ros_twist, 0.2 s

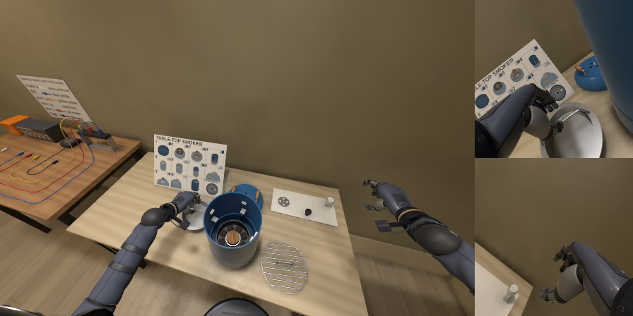R 521 -436 260, 57 0 -82, 82 1 57, 42, tips 15 8 125, 15 86 125, 6 44 74, -10 40 66, -21 40 59. L 497 238 105, 27 -16 -95, -92 24 -30, 26, tips 15 -26 124, 21 -67 125, 4 -68 125, -12 -68 121, -27 -69 109. Base. Head 6 43. Camera 133 9 761, 73 7 -68, 10 -99 0

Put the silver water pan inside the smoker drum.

right_twist: {linear: {x: 0.000, y: 0.000, z: 0.000}, angular: {x: 0.00, y: 0.00, z: 0.00}}
right_gripper: {position: 0.042}
right_thumb: {thumb_x: 0.000, thumb_y: 0.000, thumb_z: 0.000}
right_index: {index_x: 0.000, index_y: 0.000, index_z: 0.000}
right_middle: {middle_x: 0.000, middle_y: 0.000, middle_z: 0.000}
right_ring: {ring_x: 0.000, ring_y: 0.000, ring_z: 0.000}
right_little: {little_x: 0.000, little_y: 0.000, little_z: 0.000}
left_twist: {linear: {x: 0.001, y: 0.002, z: -0.083}, angular: {x: 0.00, y: 0.00, z: 0.02}}
left_gripper: {position: 0.026}
left_thumb: {thumb_x: 0.000, thumb_y: 0.000, thumb_z: 0.000}
left_index: {index_x: 0.000, index_y: 0.000, index_z: 0.000}
left_middle: {middle_x: 0.000, middle_y: 0.000, middle_z: 0.000}
left_ring: {ring_x: 0.000, ring_y: 0.000, ring_z: 0.000}
left_little: {little_x: 0.000, little_y: 0.000, little_z: 0.000}
cmd_vel: {linear: {x: 0.000, y: 0.000}, angular: {z: 0.00}}
head: {pan: 0.00, tilt: 0.00}
